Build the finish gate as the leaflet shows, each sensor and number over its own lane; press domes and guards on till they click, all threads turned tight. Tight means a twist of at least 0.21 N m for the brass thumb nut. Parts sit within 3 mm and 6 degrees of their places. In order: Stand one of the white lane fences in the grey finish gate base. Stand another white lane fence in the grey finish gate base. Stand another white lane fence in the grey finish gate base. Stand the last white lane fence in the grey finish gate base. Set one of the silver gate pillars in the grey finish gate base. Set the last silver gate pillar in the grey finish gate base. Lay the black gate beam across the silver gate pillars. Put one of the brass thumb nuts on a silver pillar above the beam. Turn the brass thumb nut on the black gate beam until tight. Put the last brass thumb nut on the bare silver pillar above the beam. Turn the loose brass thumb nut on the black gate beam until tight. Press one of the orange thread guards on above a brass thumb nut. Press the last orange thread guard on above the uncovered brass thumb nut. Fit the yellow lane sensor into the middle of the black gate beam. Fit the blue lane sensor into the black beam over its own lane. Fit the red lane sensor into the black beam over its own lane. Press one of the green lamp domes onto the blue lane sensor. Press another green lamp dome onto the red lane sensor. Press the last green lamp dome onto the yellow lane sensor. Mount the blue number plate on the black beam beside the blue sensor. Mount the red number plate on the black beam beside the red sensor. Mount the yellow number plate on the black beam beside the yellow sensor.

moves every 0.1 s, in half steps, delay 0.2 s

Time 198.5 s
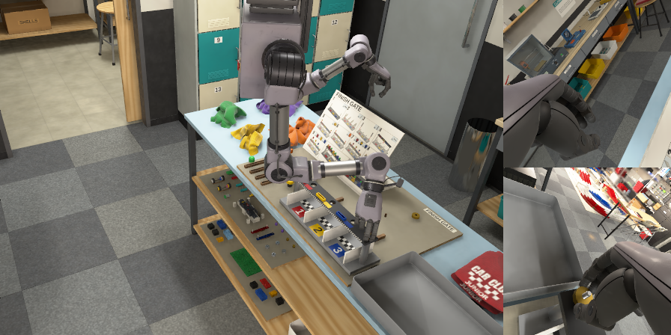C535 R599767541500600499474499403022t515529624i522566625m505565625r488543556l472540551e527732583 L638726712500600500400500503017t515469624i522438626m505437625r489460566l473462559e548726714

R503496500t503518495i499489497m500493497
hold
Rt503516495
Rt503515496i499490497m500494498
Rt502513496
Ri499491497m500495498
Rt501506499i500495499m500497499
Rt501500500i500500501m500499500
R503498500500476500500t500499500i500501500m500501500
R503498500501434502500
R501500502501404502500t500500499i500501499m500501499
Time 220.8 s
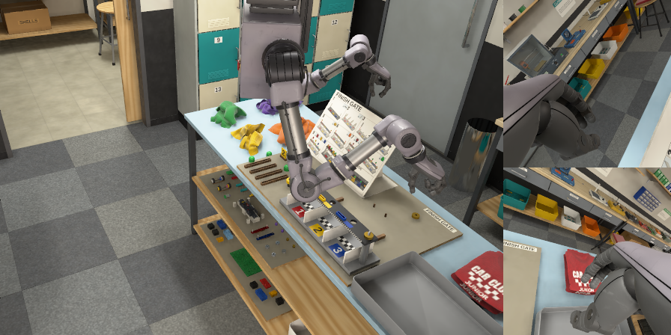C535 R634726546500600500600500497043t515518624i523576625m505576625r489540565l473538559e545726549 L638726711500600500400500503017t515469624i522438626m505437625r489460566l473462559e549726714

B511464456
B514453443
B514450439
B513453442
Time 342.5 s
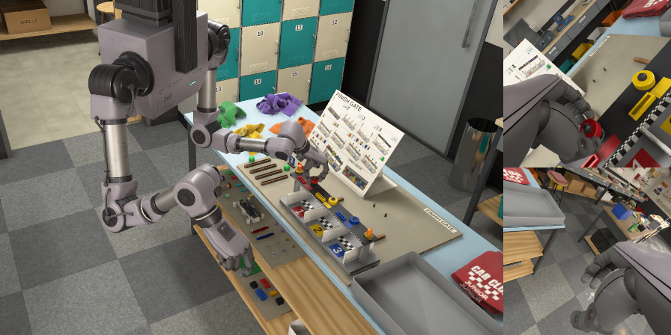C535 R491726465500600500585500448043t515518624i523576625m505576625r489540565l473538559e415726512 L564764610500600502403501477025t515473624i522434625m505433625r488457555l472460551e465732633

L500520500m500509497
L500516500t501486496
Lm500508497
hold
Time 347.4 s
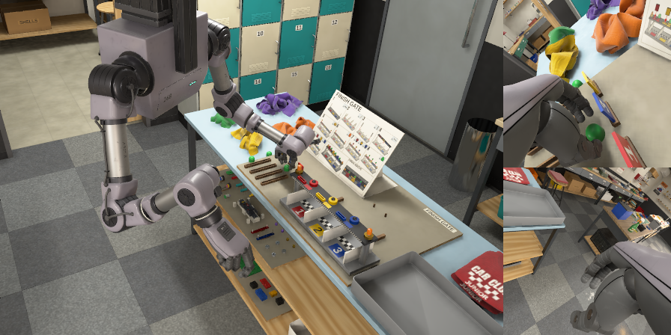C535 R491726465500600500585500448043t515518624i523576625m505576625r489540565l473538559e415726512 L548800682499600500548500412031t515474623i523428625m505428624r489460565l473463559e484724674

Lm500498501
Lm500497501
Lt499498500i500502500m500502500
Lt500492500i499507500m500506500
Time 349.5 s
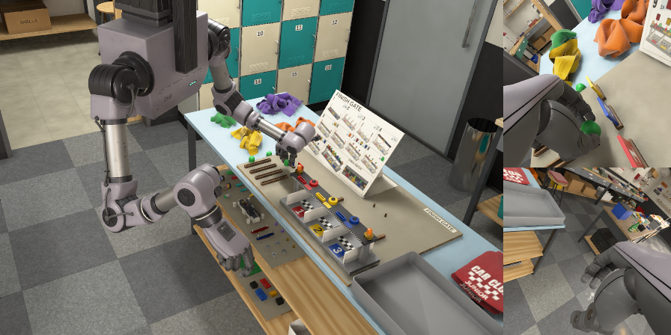C535 R491726465500600500585500448043t515518624i523576625m505576625r489540565l473538559e415726512 L549792679500600500544500410018t515469624i522437625m505436625r488459557l473461552e484724676

L542456411500548500500t502479493i499511497m500511496r500498499
L545452406502552499500t502474491i499513496m500512495l500499499
L545452406502552499500t502473489i499514495m500513494
L544456407500550500500t502474490i499513495
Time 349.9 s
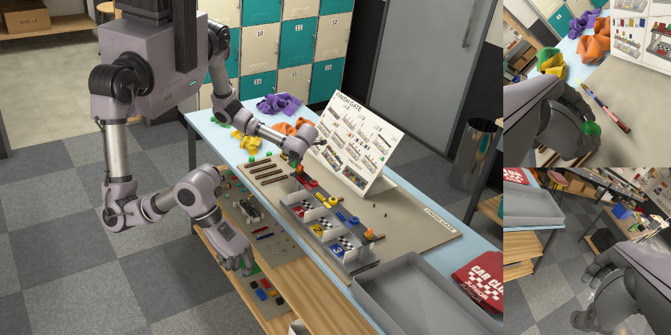C535 R491726465500600500585500448043t515518624i523576625m505576625r489540565l473538559e415726512 L557784664500600500517500401018t516470624i522437625m505437625r488457556l472461551e483729662

L545454406499550498500t503476491i499512496m500512495
L545456406500552497500t503477492
L546456403500554497500
L546460403500556500500t502478492i499511496m500511495
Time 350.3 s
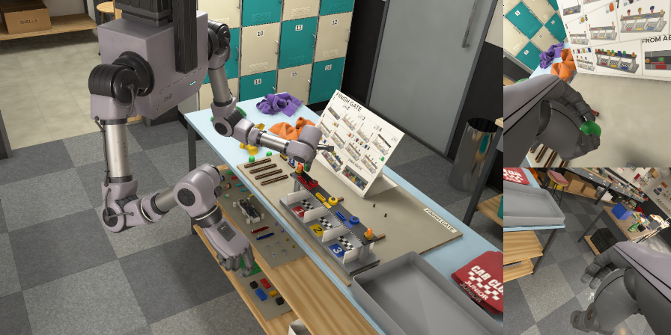C535 R491726465500600500585500448043t515518624i523576625m505576625r489540565l473538559e415726512 L568773641500600500474501404017t515469624i522438625m505437625r488457556l472460551e485731646

L547464401500562500500t502479492
L548472403499566498500t502479493
L549478400499570498500
L549484400499574498500t502476491
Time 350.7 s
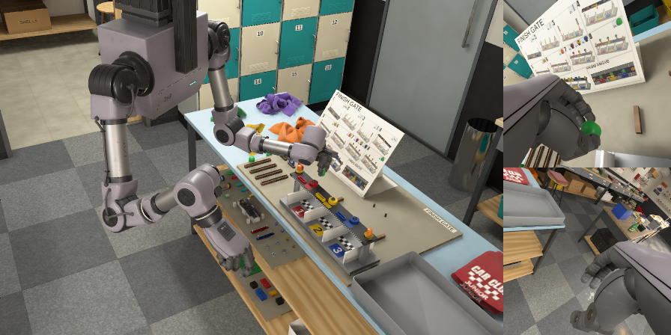C535 R491726465500600500585500448043t515518624i523576625m505576625r489540565l473538559e415726512 L577766623500600501439501421017t515469624i522438625m505437625r488457556l472460551e486731632

L550488396497580497500
L545490396496584498500m500512495
L538490394497586500500t503475491i499512496
L525490391497588500500
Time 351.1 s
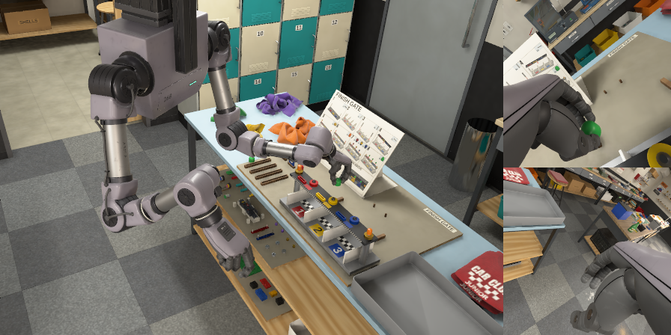C535 R491726465500600500585500448043t515518624i523576625m505576625r489540565l473538559e415726512 L588762598501600500404501473017t515469624i522437625m505437625r488457556l472460551e490728623

L513490389497592500500
L500490387496594498500
L494490395497590500500
L491500413496574501500
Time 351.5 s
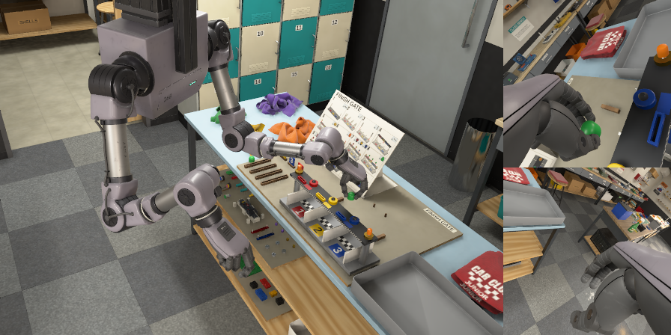C535 R491726465500600500585500448043t515518624i523576625m505576625r489540565l473538559e415726512 L592760577501600500405501531017t515469624i522438625m505437625r488457556l472460551e496725616

L493506437496554501500
L494510468497528503500t503476491
L497506490498510501500
Lt502480493i499510497m500510496
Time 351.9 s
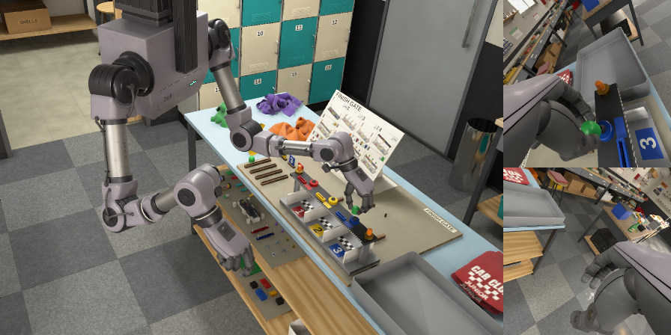C535 R491726465500600500585500448043t515518624i523576625m505576625r489540565l473538559e415726512 L591760560500600498431502572017t515469624i522438625m505437625r488457556l472460551e502721612

Lt502483495i499508498m500509497
L500500500
Lm500509496
L500502500498500501500t501484495
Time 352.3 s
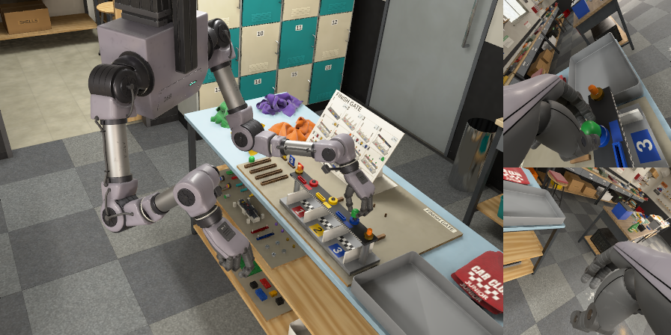C535 R491726465500600500585500448043t515518624i523576625m505576625r489540565l473538559e415726512 L591760560500600498431502573018t515469624i522437625m505436626r488457556l472460551e502721612

L501506502
L503508500500500503500t501485496i499507498m500507497
L503510500
L503512500501500502500m500508497
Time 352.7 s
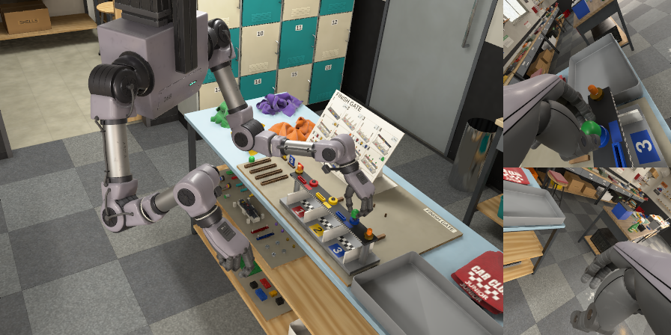C535 R491726465500600500585500448043t515518624i523576625m505576625r489540565l473538559e415726512 L591761560499600497431501573018t515470624i522437625m505437625r488457556l472460551e503721612

L501516502t501485495
L502518499
L500516500
L498518501t501482495i499508498
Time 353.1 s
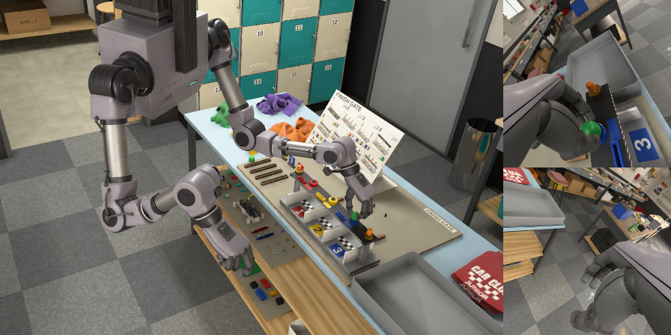C535 R491726465500600500585500448043t515518624i523576625m505576625r489540565l473538559e415726512 L591764560498600498431501573018t515470624i522437625m505437625r488457556l472460551e503721612

L498522501t502475491i499511496m500510495
L498522501t503469488i499513495m500512495
Lt503468487i499514494m500513494
L497514503t503465485i499515494m500514494
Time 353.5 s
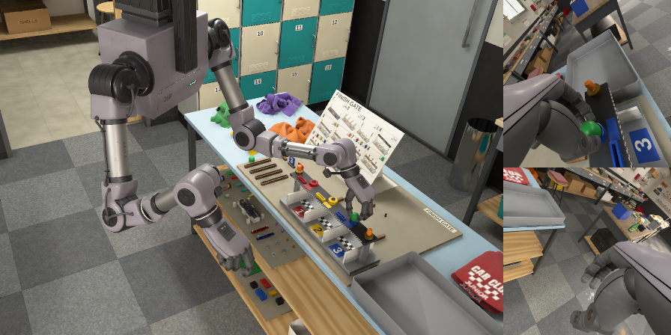C535 R491726465500600500585500448043t515518624i523576625m505576625r489540565l473538559e415726512 L592765560499600497431501573018t516471624i522439625m505439624r488457556l472460551e503721612

L497504503t504464485i499516494
L498496501t504464484m500515493
L500488503t504466485
L501484502t503471488i499515494m500514493
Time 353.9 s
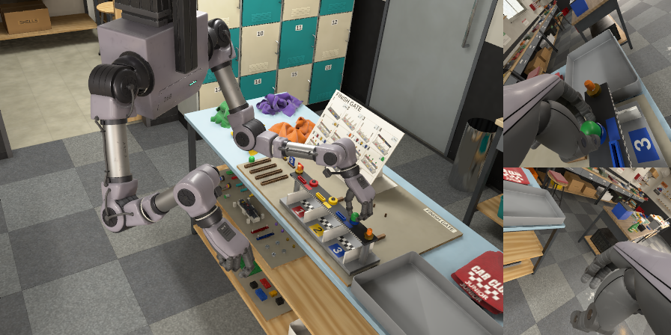C535 R491726465500600500585500448043t515518624i523576625m505576625r489540565l473538559e415726512 L591764560498600498431500573017t515470624i522438625m505438625r488457556l472460551e503721612

Lt502479493i499511497m500510496r500500499l500499500
Lt501482494i499509497m500509496
Lt501483495m500508496
Lt501484495i499508497
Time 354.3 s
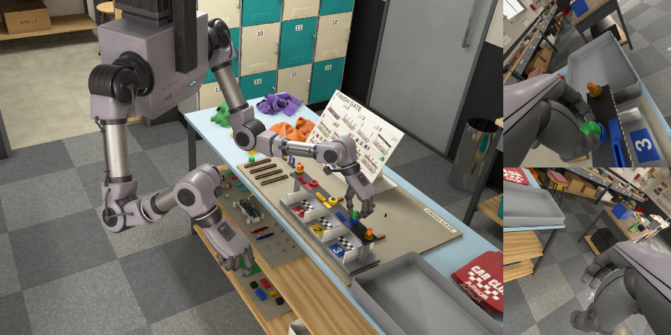C535 R491726465500600500585500448043t515518624i523576625m505576625r489540565l473538559e415726511 L591762560498600498431500573018t515470624i522438625m505437625r488457555l472459551e504721612

L500504500t501485496m500508497r500500501
L500510500t502482495i499509498m500509497
L500512500t502479493i499510497m500510496
L500508500t502478493
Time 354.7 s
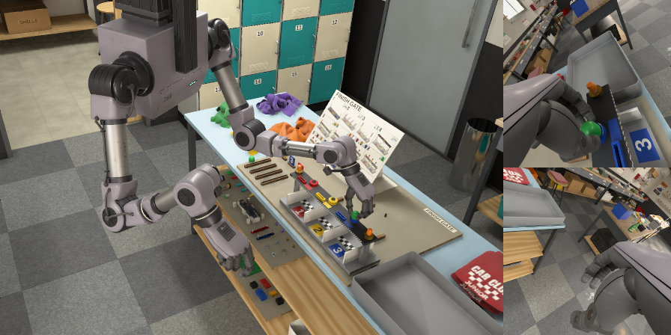C535 R491726465500600500585500448043t515518624i523576625m505576625r489540565l473538559e415726511 L591763560498600498431500573018t515471624i522438625m505437625r488457556l472459551e503721612

Lt502480493
Lt502481494
Li499509497m500509496
Lt501491498i500505499m500505498
Lt499500500i500501500m500501500
Lt500501500i500499500m500499500
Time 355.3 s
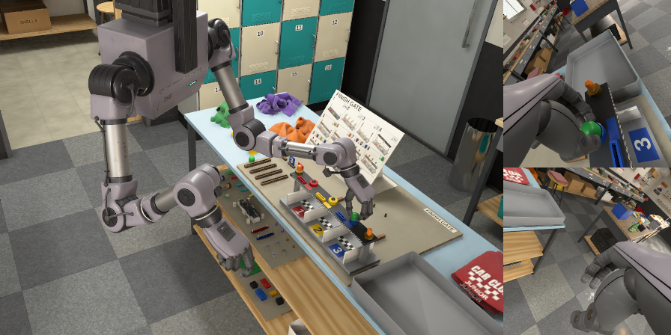C535 R491726465500600500585500448043t515518624i523576625m505576625r489540565l473538559e415726512 L591764560498600498431500573018t516471624i522438625m505437625r488457556l472459551e503721612

hold
Lt500500499i500499500m500499500
Lt500501500i500499500m500499500
Lt500504500i501495500m500495500
Lt500508500i501490500m500491500r500502504l500502504
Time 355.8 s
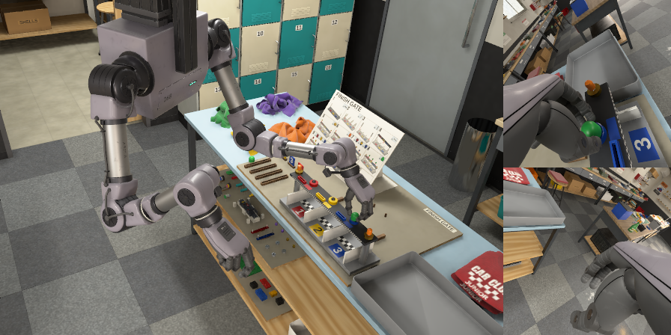C535 R491726465500600500585500448043t515518624i523576625m505576625r489540565l473538559e415726512 L591764560498600498431500573022t515473624i522436626m505435625r488457556l472459551e503721612

Li501490500m500491500r500501505l501503505
Li501494500r500501505l500501504
Lm500498500r500501505l500501505
Lr500501505
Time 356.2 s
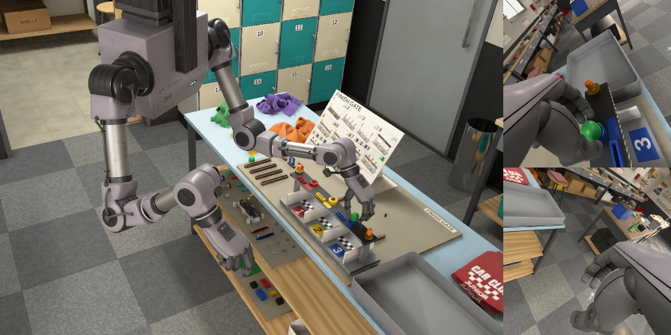C535 R491726465500600500585500448043t515518624i523576625m505576625r489540565l473538559e415726512 L591764560498600498431500573040t515480624i523426626m505426625r488458560l473462555e503721612

L500486500r500501504l500501503
L500462500
L500444500
L500440500
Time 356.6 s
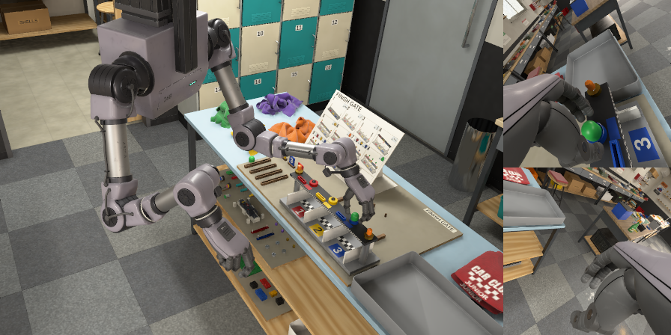C535 R491726465500600500585500448043t515518624i523576625m505576625r489540565l473538559e415726512 L591762560498600498431500573041t515481624i523425626m505426625r489460565l473462559e504721612

L500454500
hold
L500496500
hold
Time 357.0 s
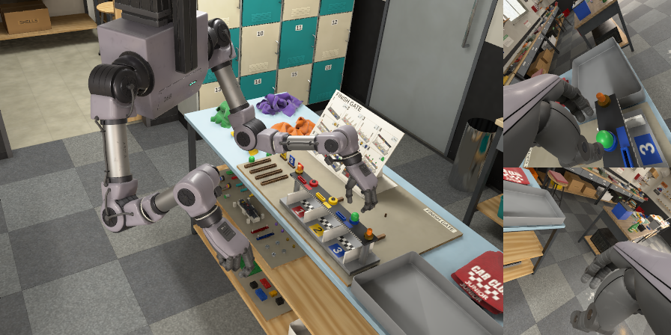C535 R491726465500600500585500448043t515518624i523576625m505576625r489540565l473538559e415726512 L591751560498600498431501573041t515481624i523425626m505426625r489460566l473462559e504720611

hold
B498503500
B491514500
B483527500
B476537500
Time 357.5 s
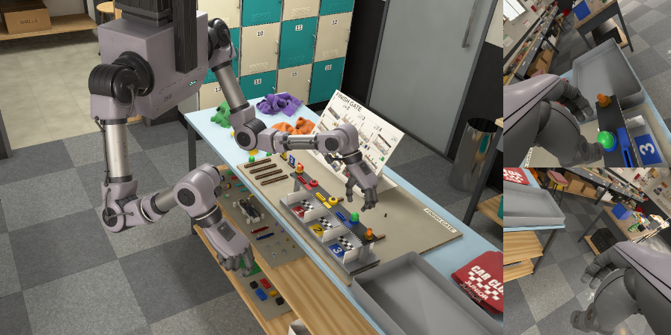C535 R491726466500600500585500448043t515518624i523576625m505576625r489540565l473538559e415726514 L591751561498600498431501573041t515481624i523425626m505426625r489460566l473462559e505720613

B475538500
B479532500
B487520500
hold
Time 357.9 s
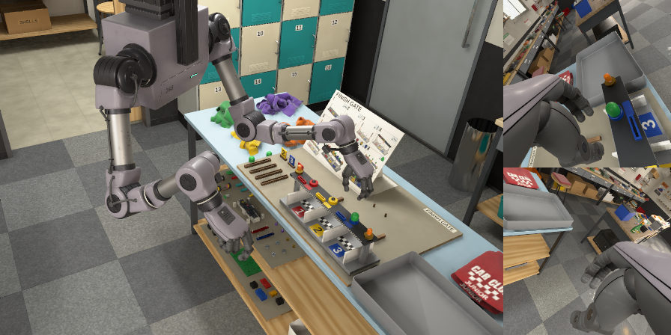C535 R491726484500600500585500448043t515518624i523576625m505576625r489540565l473538559e415726532 L591751579498600498431500573041t515481624i523425626m505426625r489460566l473462559e504720632

hold
hold
hold
L500500500
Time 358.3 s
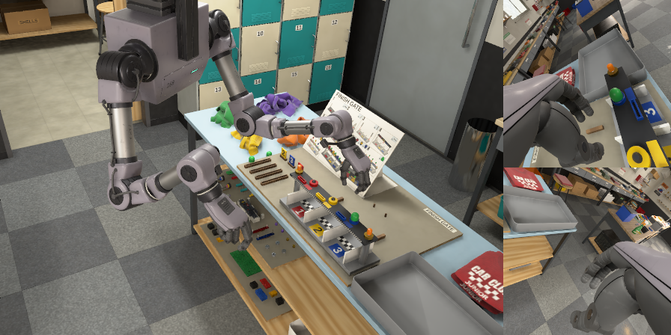C535 R491726487500600500585500448043t515518624i523576625m505576625r489540565l473538559e415726534 L591751583498600498431501573041t515481624i523425626m505426625r489460566l473462559e504720633

hold
hold
L491508532500512500500
L479514565500524500500
L472522593500532500500
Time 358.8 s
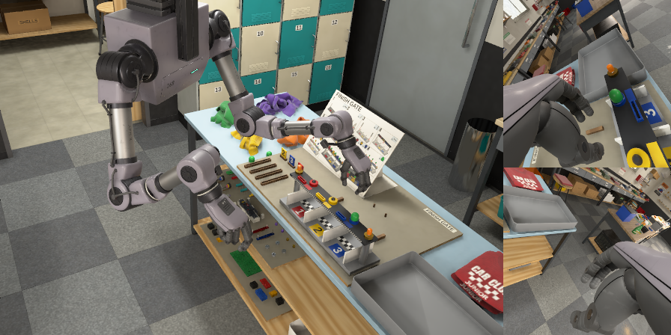C535 R491726487500600500585500448043t515518624i523576625m505576625r489540565l473538559e415726534 L590751583498600497432501573041t515481624i523425626m505426625r489460566l473462559e504721636

L470526603500538500500
L466528611500542500500
L465526612500544500500
L462526609501542502500
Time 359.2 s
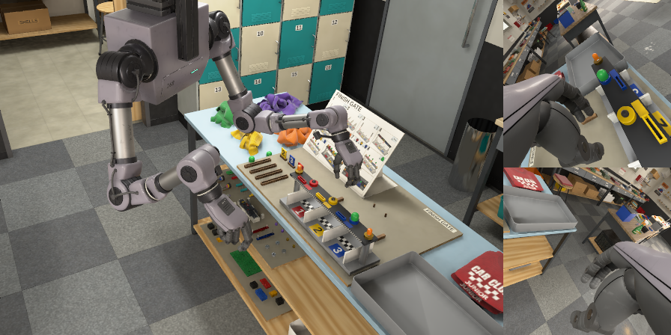C535 R491726487500600500585500448043t515518624i523576625m505576625r489540565l473538559e415726534 L585756603499600499452501588041t515481624i523425626m505426625r489460566l473462559e503726659

L456526609500542503500
L452526604498542501500
L448528605498544501500
L446528599498544501500
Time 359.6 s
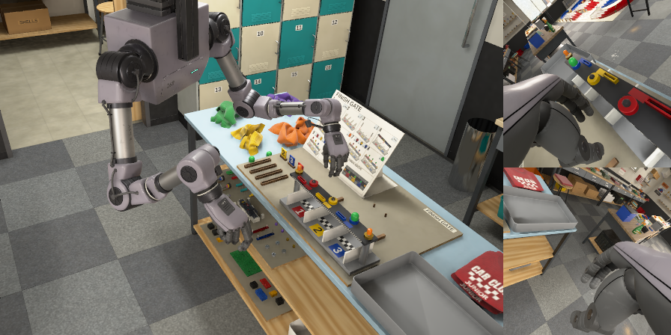C535 R491726487500600500585500448043t515518624i523576625m505576625r489540565l473538559e415726534 L576761626499600500482500598041t515481624i523425626m505426625r489460566l473462559e502722688

L442526598501542502500
L437526596501542502500
L433528594498544501500
L431528591498542501500
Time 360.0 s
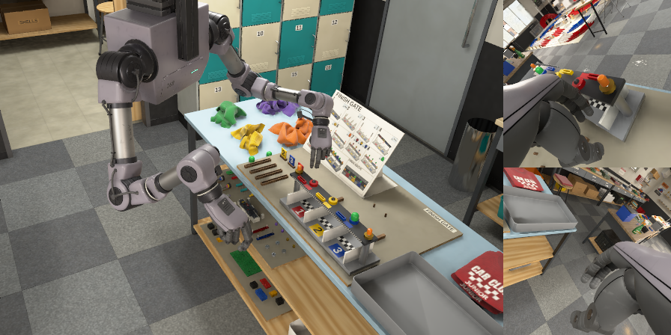C535 R491726487500600500585500448043t515518624i523576625m505576625r489540565l473538559e415726534 L564767647499600500513500599041t515481624i523425626m505426625r489460566l473462559e500711712

L427526587500542500500
L420526585500544500500
L419526580501542502500
L416526577501540502500
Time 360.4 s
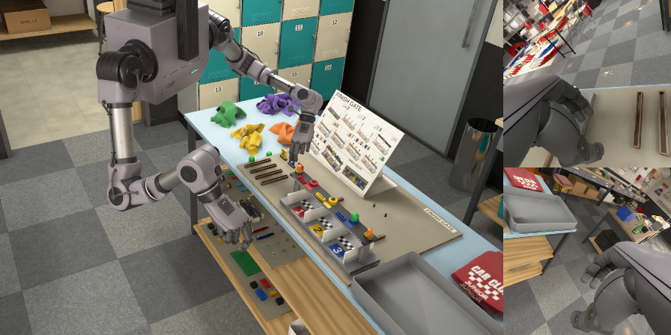C535 R491726487500600500585500448043t515518624i523576625m505576625r489540565l473538559e415726534 L546774668500600500548500588041t515481624i523425626m505426625r489460566l473462559e496697727

L414526574498542501500
L411526574498542501500
L411524571501542502500
L410526570501540502500
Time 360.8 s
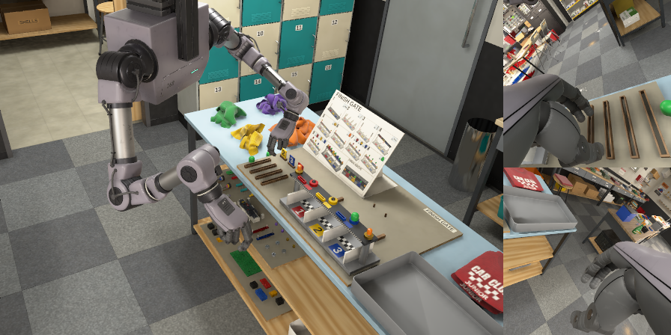C535 R491726487500600500585500448043t515518624i523576625m505576625r489540565l473538559e415726534 L530779682500600500569500572041t515481624i523425626m505426625r489460566l473462559e493685736

L416530565500538500500
L443544544500526500500
L476554518
L493540501501502502500
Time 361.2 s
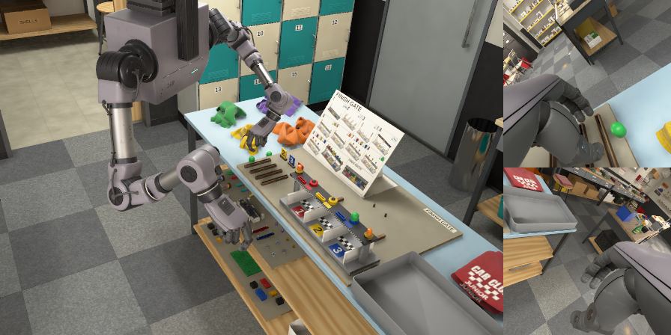C535 R491726488500600500585500448043t515518624i523576625m505576625r489540565l473538559e415726534 L511786697500600500587500549041t515481624i523425626m505426625r489460566l473462559e486683739

L499516498
hold
L500500500
L500502500
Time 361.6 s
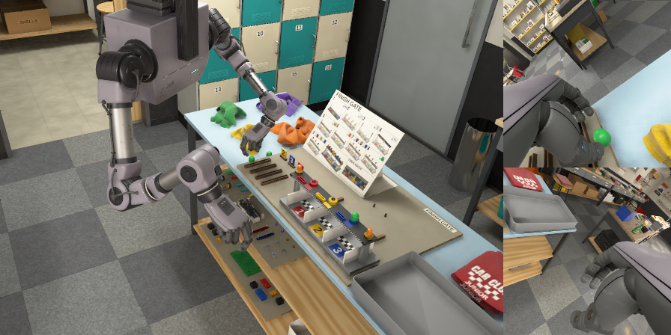C535 R491726487500600500585500448043t515518624i523576625m505576625r489540565l473538559e415726534 L510791697500600500588500548041t515481624i523425626m505426625r489460566l473462559e481691736

L500516500
L500532500
L502540499
L502536499
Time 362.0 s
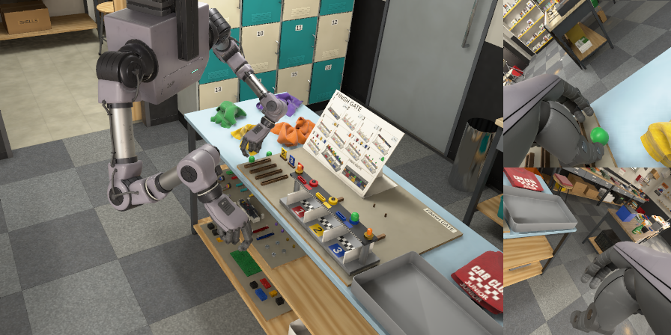C535 R491726487500600500585500448043t515518624i523576625m505576625r489540565l473538559e415726534 L510795697499600500588500548041t515481624i523425626m505426625r489460566l473462559e478696733

L500522500
hold
hold
hold
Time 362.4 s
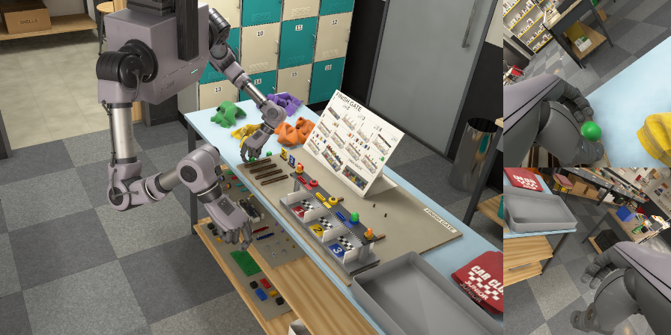C535 R491726487500600500585500448043t515518624i523576625m505576625r489540565l473538559e415726534 L510800697500600500588500548041t515481624i523425626m505426625r489460566l473462559e476701729

Lt500498500i500503500m500502500
Lt500495500i499506500m500505500
Lt500492500i499509500m500509500
Lt500490500i499507500m500510500
Lt500491500i499506500m500505500
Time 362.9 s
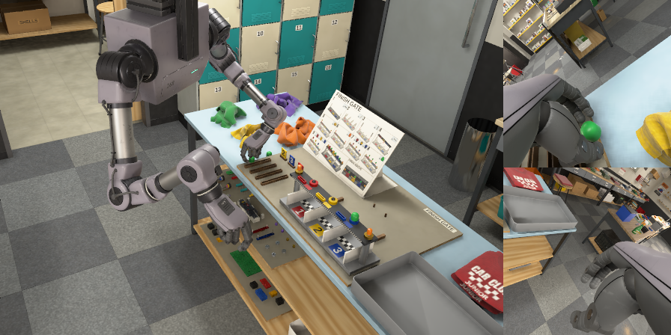C535 R491726487500600500585500448043t515518624i523576625m505576625r489540565l473538559e415726534 L510800697500600500588500548031t515476624i522431626m505431625r489460566l473462559e476701729

Lt500497500i500505500m500505500
Lt500494498i500505498m500505498
Lt502478491i499512495m500513494r500500498l500500498
L500496500t504463483i499518493m500518491r500500497
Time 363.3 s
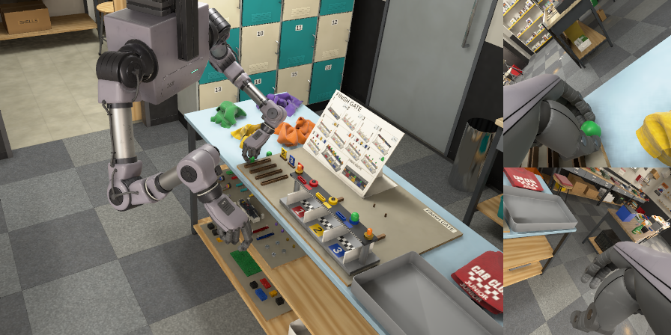C535 R491726487500600500585500448043t515518624i523576625m505576625r489540565l473538559e415726534 L510800697500600500588500548020t515471625i522437626m505436626r489460566l473462559e476701729

L500476500t504466485i499515495m500517492l500500497
L500456500t503472489i499513496m500515494r500500497
L500466500t503474490i499512496m500514494r500500497l500500498
Lt503473489i499513495m500515493l500500498
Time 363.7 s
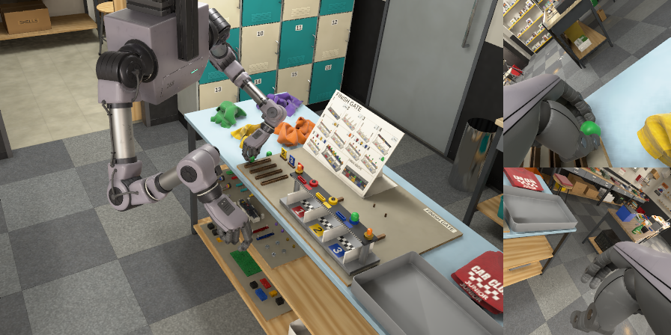C535 R491726487500600500585500448043t515518624i523576625m505576625r489540565l473538559e415726534 L510796697500600500588500548016t515469624i522438625m505437625r489460563l473462556e478696733

L499500498t502475490i499512495m500514493r500500497l500500498
Lt502481493i499509497m500511495l500499498
L500494500t502483495i499507498m500510496r500499497l500499498
L500470500t502483494l500499498
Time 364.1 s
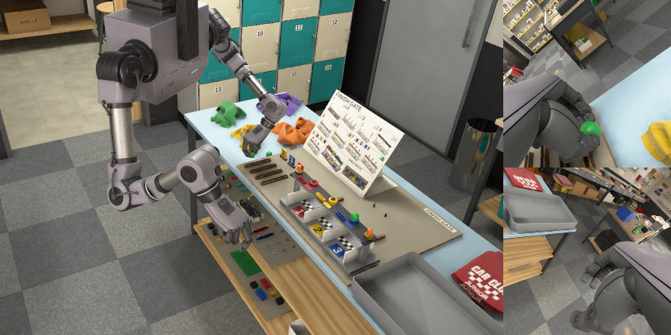C535 R491726487500600500585500448043t515518624i523576625m505576625r489540565l473538559e415726534 L510793697500600500588500548017t515469624i522438625m505437625r489460559l473462554e479694734

L506444498r500499498
L533438480500490500500t501481493i499508497m500510495r500499499l500499499
L563446457498480501500t502476491i499511496m500513494r500499499
L584454441498472501500t502472489i499514495m500515493r500499499l500499499
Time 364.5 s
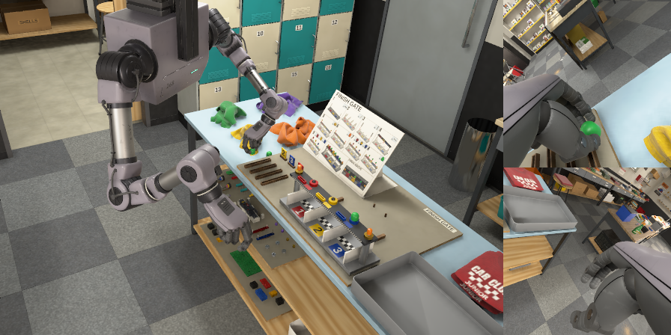C535 R491726488500600500585500448043t515518624i523576625m505576625r489540565l473538559e415726534 L513784695500600501586500550017t516469623i522438625m505437625r488458556l473461552e488681739

L590460436498470501500t503468486i499515494m500517492
L587464433498468501500t504466485i499517494m500519491
L583466428498468501500
L581464422497468500500t504468486
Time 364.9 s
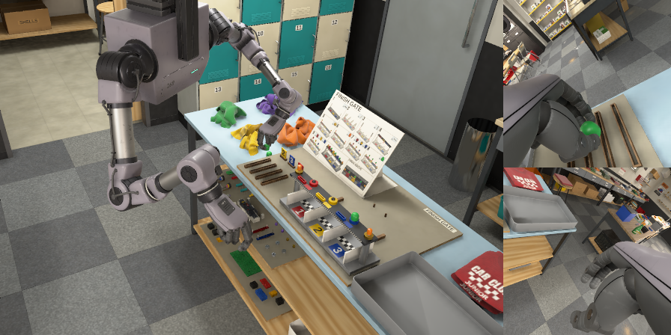C535 R491726487500600500585500448043t515518624i523576625m505576625r489540565l473538559e415726534 L531775682499600500574501568016t515469623i522439625m505437625r488457556l472460551e497684735

L573464416499468498500t503473489i499513495m500516493
L566462411500468500500
L558462408498468501500t502477492i499510497m500513495
L553462402497466500500t502480493i499508497m500512495
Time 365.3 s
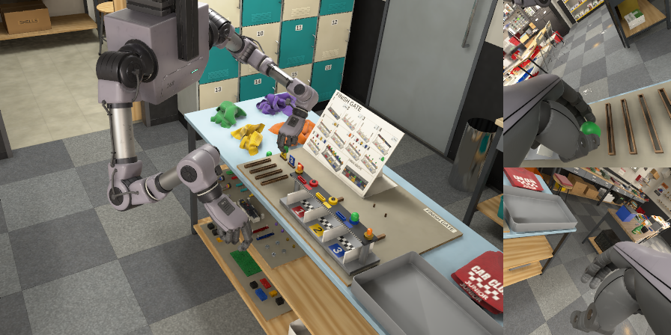C535 R491726487500600500585500448043t515518624i523576625m505576625r489540565l473538559e415726534 L547767664498600499555502583016t515469624i522439625m505437625r488457555l472460551e500697726

L546462397499466498500t502484495i500507498m500511496
L536464395500468500500t502483494m500511495
L528464394500468500500t502480494i499509498m500512495
L522464391499468498500t502478492i499510496m500513494
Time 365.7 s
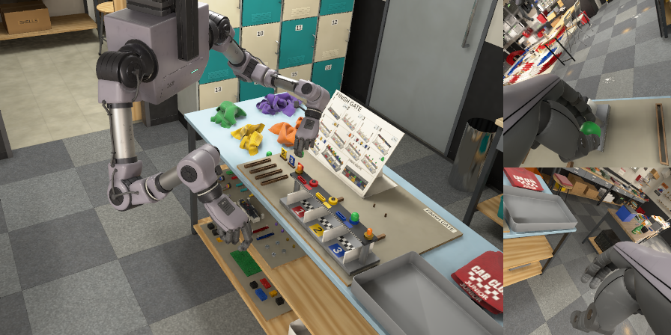C535 R491726487500600500585500448043t515518624i523576625m505576625r489540565l473538559e415726534 L557760646498600498536503593017t515470624i522438625m505437625r488457555l472460551e502711709

L515466389499470498500t502475491i499512496m500515493
L514476393498472501500t502476491i499511496
L512492403498474501500t502478492i499510497m500513494
L507528438499482498500t502483495i499507498m500511496
